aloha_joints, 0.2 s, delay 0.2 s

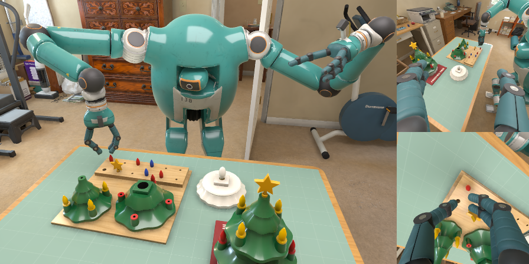R joints 66 99 -52 132 86 -73 -55, 371 -328 86, 1 0 -100, -34 94 0, 19, tips 0 -19 145, 12 18 147, -12 18 147. L joints 43 63 34 107 -56 95 -127, 428 290 365, 19 -90 -40, -98 -19 -4, 126, tips 0 75 145, 12 -74 147, -12 -74 147. Torso joints 386. Base. Camera 1129 -82 553, -87 8 -48, 8 100 1
[0.748, 1.091, 0.588, 1.866, -0.984, 1.665, -2.211, 1.00, 0.000, 0.075, 0.145, 0.012, -0.074, 0.147, -0.012, -0.074, 0.147, 1.156, 1.727, -0.912, 2.311, 1.509, -1.272, -0.964, 0.15, 0.000, -0.019, 0.145, 0.012, 0.018, 0.147, -0.012, 0.018, 0.147, 0.386, 0.000, 0.000, 0.000]

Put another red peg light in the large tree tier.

[0.748, 1.092, 0.588, 1.866, -0.985, 1.665, -2.211, 1.00, 0.000, 0.075, 0.145, 0.012, -0.074, 0.147, -0.012, -0.074, 0.147, 1.136, 1.749, -0.913, 2.369, 1.495, -1.254, -0.860, 0.15, 0.000, -0.018, 0.145, 0.012, 0.018, 0.147, -0.012, 0.018, 0.147, 0.386, 0.000, 0.000, 0.000]
